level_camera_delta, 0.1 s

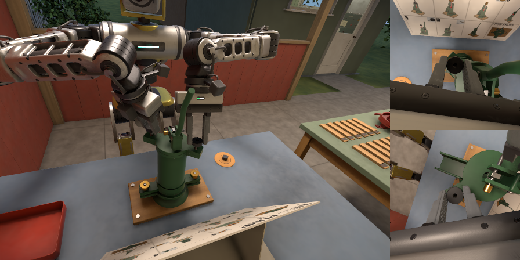R -87 307 425, 21 93 31, 82 0 -57, 28. L 39 306 385, 8 92 -37, -98 0 -20, 29. Base. Camera 570, 6 58 81, 99 -11 0

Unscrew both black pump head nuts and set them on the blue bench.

R500492500500500500472 L500492500500500500471 B500500500
